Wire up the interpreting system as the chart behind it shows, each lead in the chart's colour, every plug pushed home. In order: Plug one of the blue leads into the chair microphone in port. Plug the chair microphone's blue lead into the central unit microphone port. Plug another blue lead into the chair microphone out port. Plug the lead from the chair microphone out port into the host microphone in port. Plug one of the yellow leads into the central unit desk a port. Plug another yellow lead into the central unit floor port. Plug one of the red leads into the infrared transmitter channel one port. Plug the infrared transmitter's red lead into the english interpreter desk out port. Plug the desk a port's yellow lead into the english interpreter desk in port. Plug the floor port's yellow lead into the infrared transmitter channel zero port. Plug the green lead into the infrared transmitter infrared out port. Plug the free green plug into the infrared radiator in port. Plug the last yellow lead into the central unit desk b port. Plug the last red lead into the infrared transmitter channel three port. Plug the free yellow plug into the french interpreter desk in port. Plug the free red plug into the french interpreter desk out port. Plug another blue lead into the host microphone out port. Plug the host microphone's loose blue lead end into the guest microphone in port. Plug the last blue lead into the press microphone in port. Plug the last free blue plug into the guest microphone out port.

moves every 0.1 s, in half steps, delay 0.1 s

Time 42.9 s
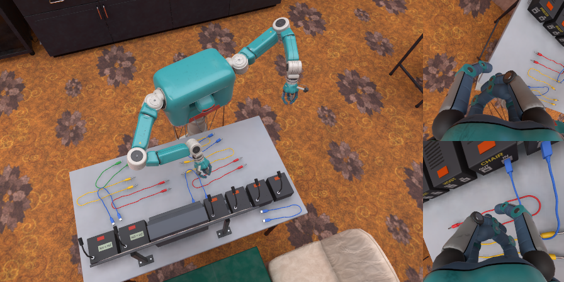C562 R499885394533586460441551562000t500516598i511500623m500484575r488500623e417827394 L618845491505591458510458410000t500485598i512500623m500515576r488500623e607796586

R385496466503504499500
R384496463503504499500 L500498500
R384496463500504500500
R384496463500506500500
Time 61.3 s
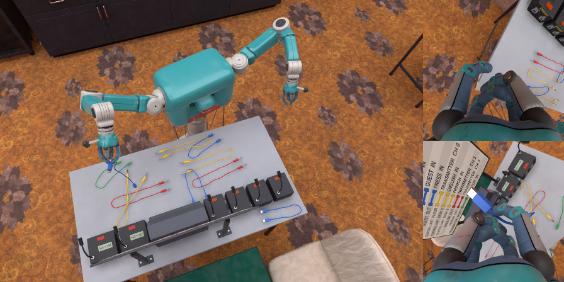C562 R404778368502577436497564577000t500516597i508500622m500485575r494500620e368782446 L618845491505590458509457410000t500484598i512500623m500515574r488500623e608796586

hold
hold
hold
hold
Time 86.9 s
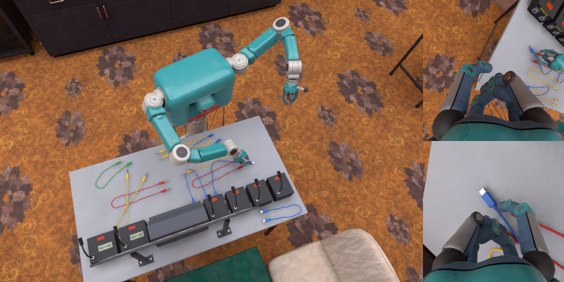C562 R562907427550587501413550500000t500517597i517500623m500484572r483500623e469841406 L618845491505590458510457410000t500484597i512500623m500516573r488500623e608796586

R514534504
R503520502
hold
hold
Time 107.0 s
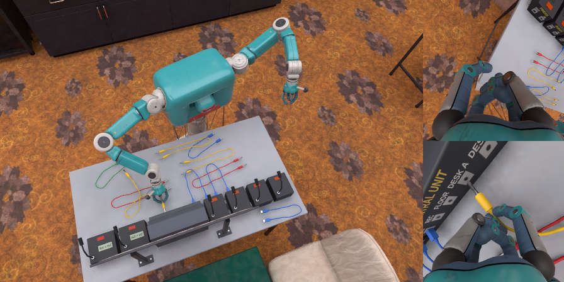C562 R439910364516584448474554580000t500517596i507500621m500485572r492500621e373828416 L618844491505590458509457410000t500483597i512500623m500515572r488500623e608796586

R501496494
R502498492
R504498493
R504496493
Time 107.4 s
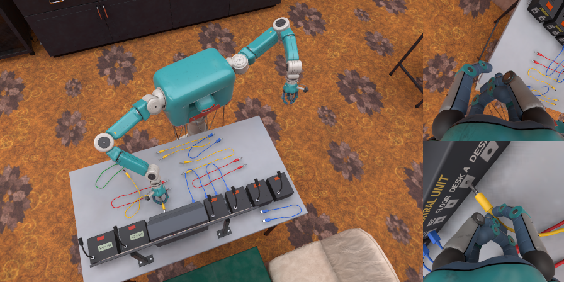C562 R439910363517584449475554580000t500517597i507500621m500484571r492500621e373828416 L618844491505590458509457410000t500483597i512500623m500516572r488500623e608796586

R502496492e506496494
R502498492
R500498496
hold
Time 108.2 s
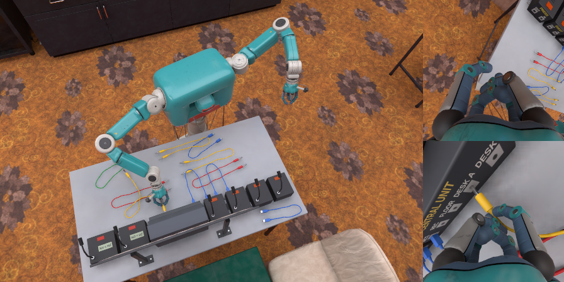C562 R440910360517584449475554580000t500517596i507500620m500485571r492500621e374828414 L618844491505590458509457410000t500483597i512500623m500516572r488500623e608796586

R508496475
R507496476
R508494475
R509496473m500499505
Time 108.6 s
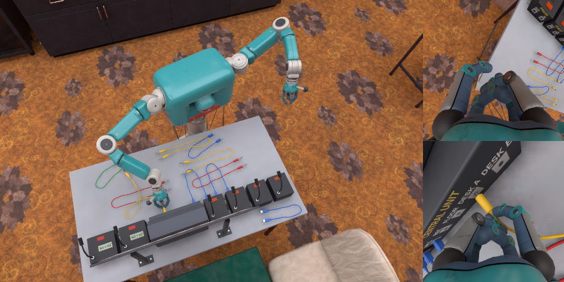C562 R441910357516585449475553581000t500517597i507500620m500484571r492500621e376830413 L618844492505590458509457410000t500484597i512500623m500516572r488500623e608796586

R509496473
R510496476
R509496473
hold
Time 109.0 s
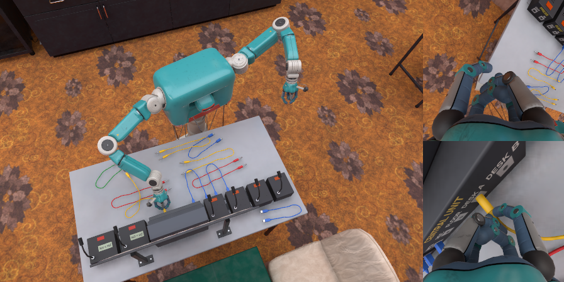C562 R442910355516585450475553581000t500517596i508500620m500485571r493500620e378831412 L618844492505590457509457410000t500483597i512500623m500516572r488500623e608796586

hold
R505494480
R503494488
R500496496
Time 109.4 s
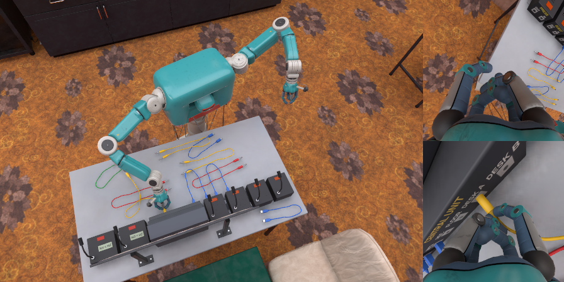C562 R442910355516585450475553581000t500517596i508500620m500485571r493500620e378831412 L618844492505590457509457410000t500483597i512500623m500516572r488500623e608796586

R497496501
R499496502
hold
Rr510500494
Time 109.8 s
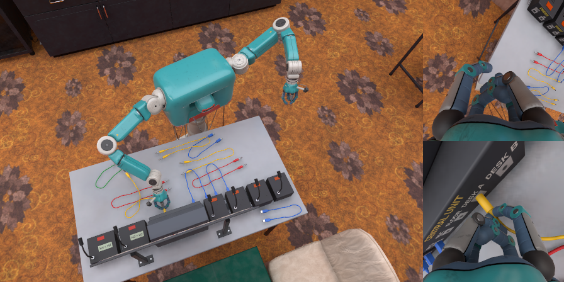C562 R442910355517584449475554580000t500517597i507500620m500484571r492500620e377830413 L618844491505590458509457410000t500483597i512500623m500516572r488500623e608796586

hold
Ri505500500r495500500
Ri507500500r493500500
hold
Ri506500500r494500500
Ri501500502r499500502
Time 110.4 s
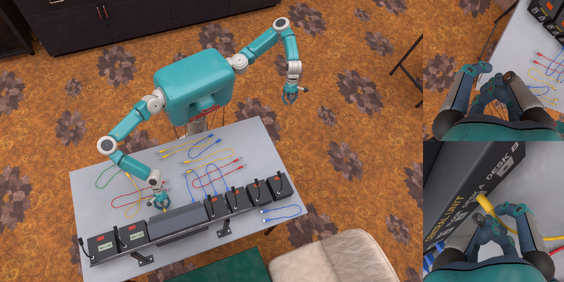C562 R442909355517584448475554580000t500517596i512500620m500485571r488500620e377830413 L618844491505590458509457410000t500483597i512500623m500516572r488500623e608796586

Ri498500502r502500502
Ri496500501r504500501
Ri498500501r502500501
Ri499500501r501500501
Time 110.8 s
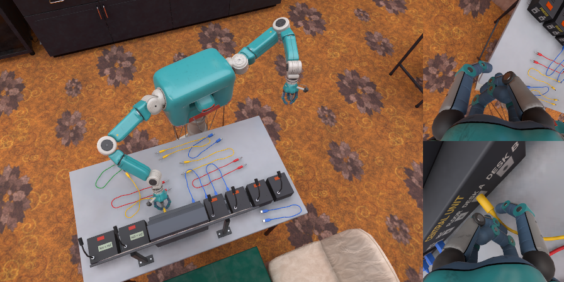C562 R442910355517584448475554580000t500517596i513500622m500485571r487500622e377830413 L618844491505590458509457410000t500483596i512500623m500516572r488500623e608796586

hold
hold
R500472500
R500444500 Lm500501505
R499418502
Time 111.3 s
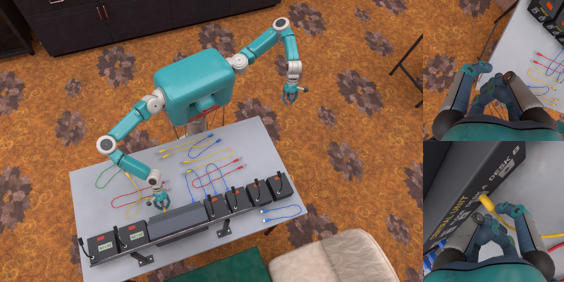C562 R442906355517584448475554580000t500517597i512500623m500484571r488500623e376829413 L618844491505590458509457410000t500483597i512500623m500516572r488500623e608796586

R499408502
R500414500
R500432500
R500460500
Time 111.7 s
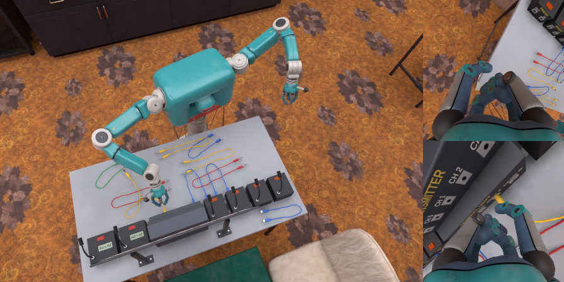C562 R442888355517584448475554580000t500517596i512500623m500484571r488500623e374819415 L618844491505590458509457410000t500483596i512500623m500516572r488500623e608796586

hold
hold
hold
B500500496
B500500485
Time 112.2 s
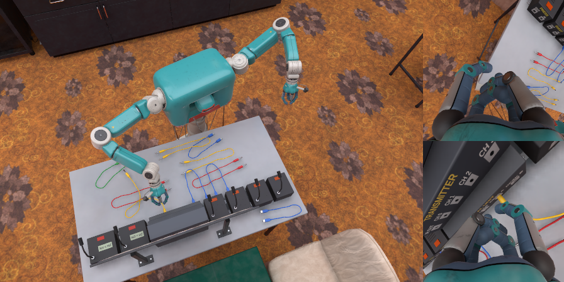C562 R442885355517584448475554580000t500517597i512500623m500484571r488500623e373817416 L618845491505590458509457410000t500483597i512500623m500516572r488500623e608796586

B500500468
R496498502 L497498501 B500499452
L499498497 B500498441
R498498499 B500497433
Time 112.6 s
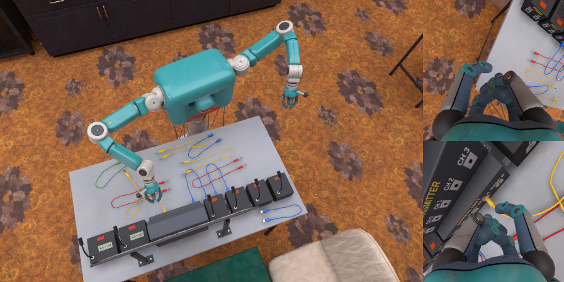C562 R430885359513584447481554582000t500517596i512500623m500484571r488500623e366817425 L616844481502590457503457410000t500483597i512500623m500516571r488500623e613796577

R497498501 L499498497 B500496429
B500495430
B500493436
B500492445
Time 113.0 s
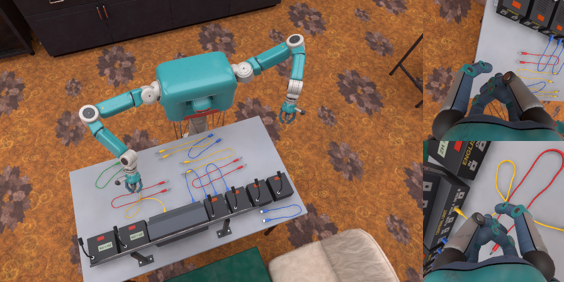C562 R402885374502584446498554584000t500517596i512500623m500484571r488500623e352816451 L608844456493590458485457411000t500483597i512500623m500516572r488500623e624796550

B500490458
R502496498 L502498502 B500489475
L502498502 B500488490
R502498498 L501498504
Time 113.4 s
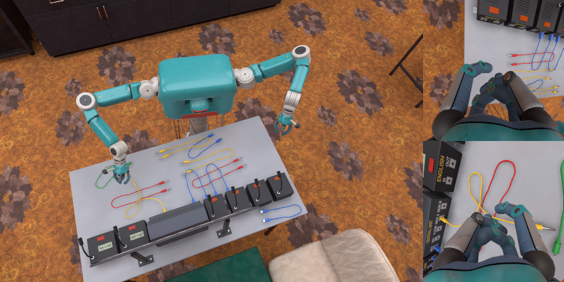C562 R386885384495584446508554584000t500517597i512500623m500484570r488500623e346817467 L601845441488591459474458413000t500483597i512500623m500516571r488500623e628796532

R502496502 L501496506
hold
hold
L500498500
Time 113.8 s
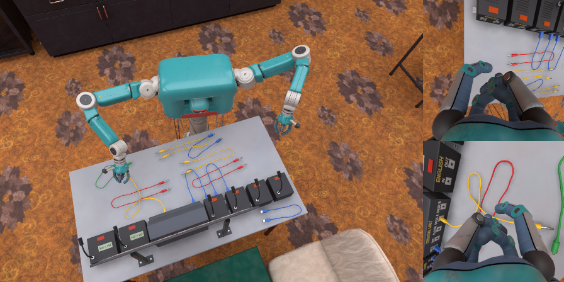C562 R386885385495584446509554584000t500517596i512500623m500484571r488500623e346817468 L601844441488590459473457414000t500483596i512500623m500516572r488500623e628796533

R500498502
hold
hold
hold
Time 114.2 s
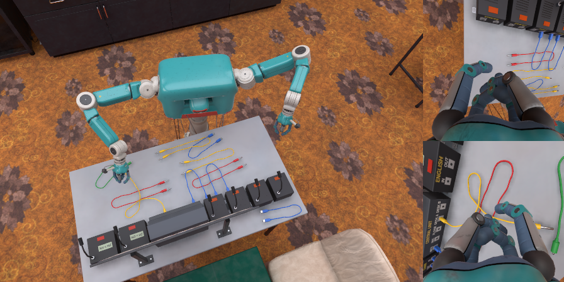C562 R385885385495584446509554584000t500517596i512500623m500484571r488500623e346817468 L601844441488590459473457414000t500483597i512500623m500516571r488500623e628796533

R518498519 B500500500
R537496539500496500500
R547494555500476500500
R551496553500454500500
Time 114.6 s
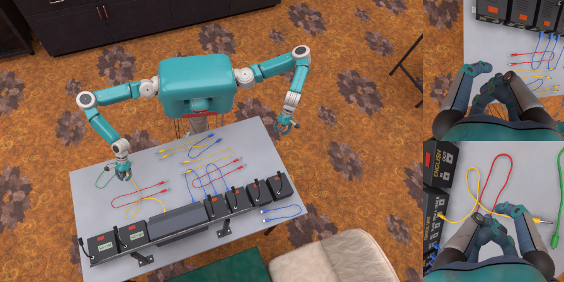C562 R389885390496584446508554584000t500517596i512500623m500484571r488500623e346817470 L600845441488590459473457414000t500483597i512500623m500516571r488500623e628796533

R543500542502436500500 L500498500
R530498532502428500500
R523496525500428498500
R519496521500432498500
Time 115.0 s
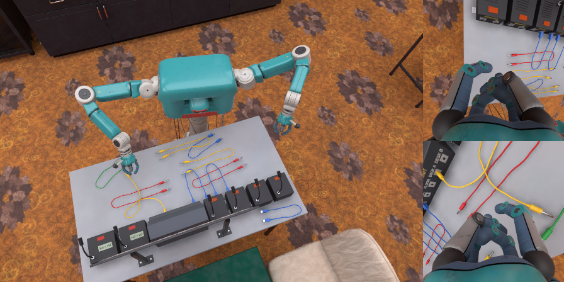C562 R399885399518585450472553580000t500517596i512500623m500484571r488500623e344811475 L601844441488591459473457414000t500483597i512500623m500516571r488500623e628796533

R518496517500434500500
R518496519500434500500
R519498521500430500500
R521498521500426500500
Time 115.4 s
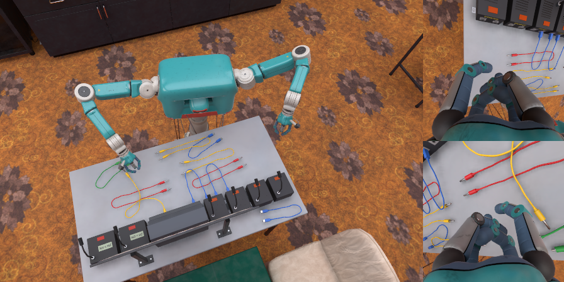C562 R403885403540585465437553557000t500517597i512500623m500484570r488500623e344810477 L601844441488590459473457414000t500483597i512500623m500516571r488500623e628796533

R523496521500422500500
R523496521500420500500
R523496521498420500500e512530459
R525496522498422500500e516528454
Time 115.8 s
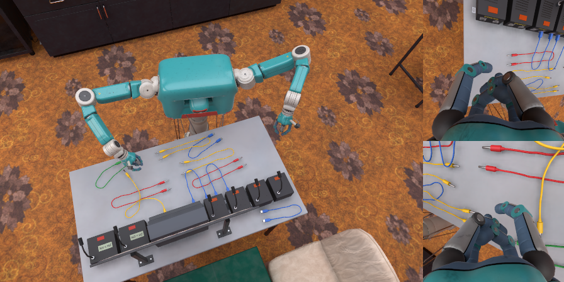C562 R408885408552585492416553515000t500517596i512500623m500484571r488500623e345815471 L601844441488590459473457414000t500483596i512500623m500516571r488500623e628796533

R525496522500422500500
R523498523500422500500
R523498523498422500500
R525498524498422500500
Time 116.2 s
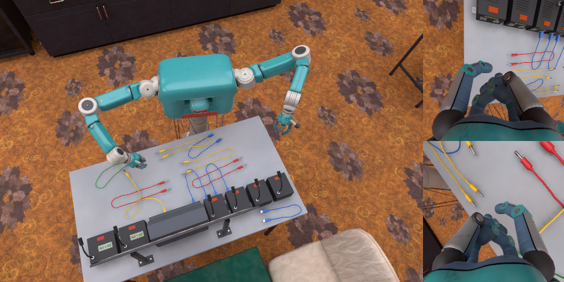C562 R414885413548585522422553466000t500517596i512500623m500484571r488500623e349822461 L601844441488590459473457414000t500483597i512500623m500516571r488500623e628796533

R525496524500422502500 L500498500
R525496524500422502500
R525498522500422500500
R527498524500422500500e543512451
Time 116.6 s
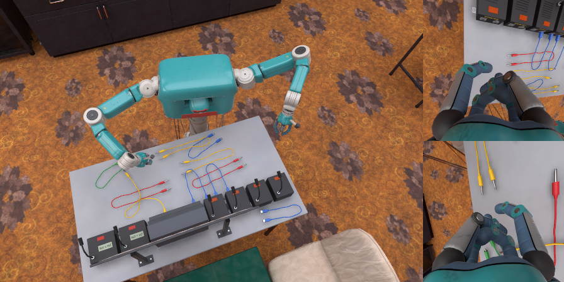C562 R419884419528585544454552428000t500517596i512500623m500484571r488500623e357828449 L601844441488590459473457414000t500483597i512500623m500516571r488500623e628796533

R527496526498424500500
R527496526498424500500
R527498526500422500500e546494458
R527498526500422500500e548476458
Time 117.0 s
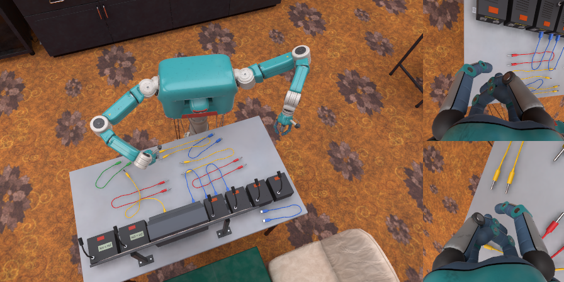C562 R424884424499586551502551414000t500517596i512500623m500484571r488500623e366831439 L601845441488590459473457414000t500483597i512500623m500516571r488500623e628796533

R527496526498424500500e554466459
R527496526498424500500e553466463
R526498528500422498500e557468465
R525500528500422498500e552474471
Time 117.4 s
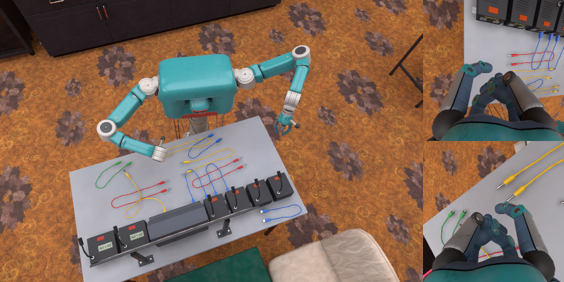C562 R429884429471586541549551429000t500517597i512500623m500484570r488500623e378824430 L601844441488590459473457414000t500483597i512500623m500516571r488500623e628796533

R525502528500424500500e556472471
R525504528500424500500e556478475
R525504528500424498500e562470478
R525506528500424498500e559476482 Le500502500
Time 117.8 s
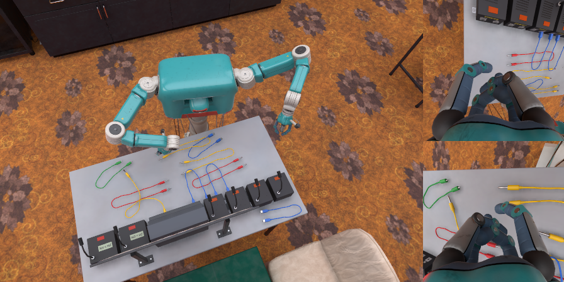C562 R434885434453586518580551468000t500517596i512500623m500484571r488500623e390819424 L601845441488590459473457414000t500483596i512500623m500516571r488500623e628796533

R523508527500422498500e559480484
R522516531500422500500e564484487 Le500508500
R526520532500428498500e570496489
R533538537500442498500e578514488
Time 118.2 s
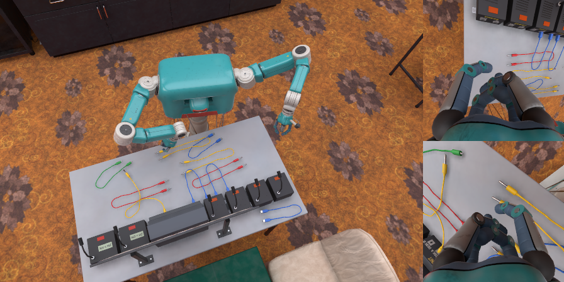C562 R439888439451586489584550518000t500517596i512500623m500484570r488500623e404813421 L601844441488590459473457414000t500483597i512500623m500516571r488500623e628796533

R533548537500460500500e582522489
R526550530500480500500e569532495
R517538521
R509518509
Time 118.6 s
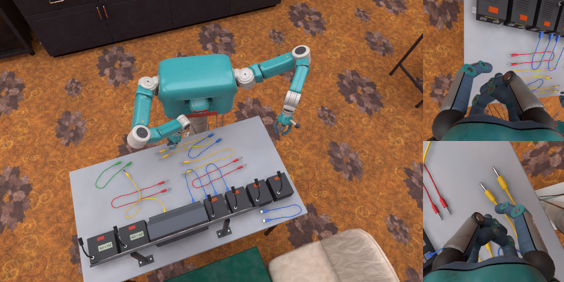C562 R446898446457586474574550544000t500517596i512500623m500484570r488500623e420818419 L601845441488591459473457413000t500483597i512500623m500516571r488500623e628797533

hold
hold
hold
R491516489
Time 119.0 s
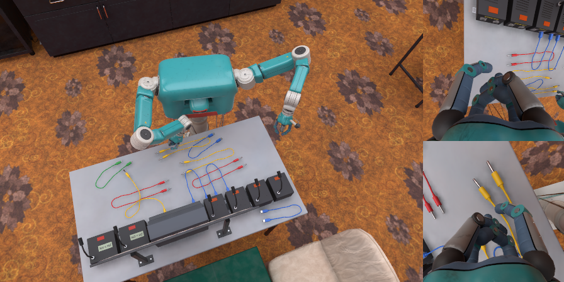C562 R447900447457587474574550544000t500517596i512500623m500484570r488500623e422821419 L601844441488590459473457414000t500483597i512500623m500516571r488500623e628797533

R483536477
R479546473
R481550475
R486546484498498498500
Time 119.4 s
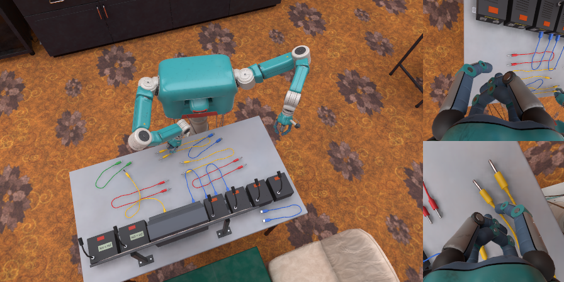C562 R444907443457587474574550544000t500517597i512500623m500484570r488500623e418824419 L601844441488590459473457414000t500483597i512500623m500516571r488500623e628797533

R495536493
R500520498
hold
R500498502
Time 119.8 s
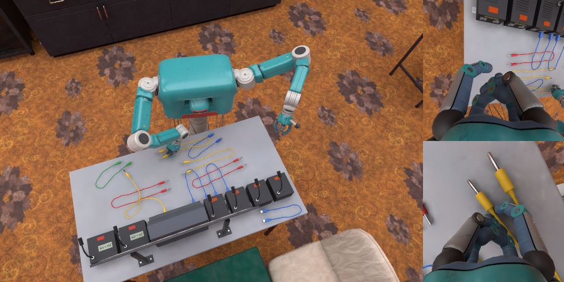C562 R443915441458587473574550545000t500517596i512500623m500484570r488500623e417829419 L601844441488590459473457414000t500483596i512500623m500516571r488500623e628797533

hold
Ri491500498r509500498
Ri486500492r514500492
hold
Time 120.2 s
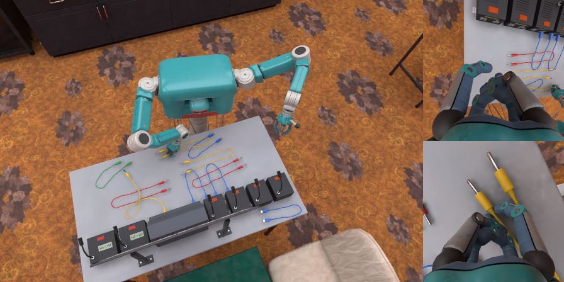C562 R443915441458587473574550545000t500517596i511500623m500484570r489500623e417829419 L601845441488590459473457414000t500483597i512500623m500516571r488500623e628797533

hold
Ri491500494r509500494
hold
hold
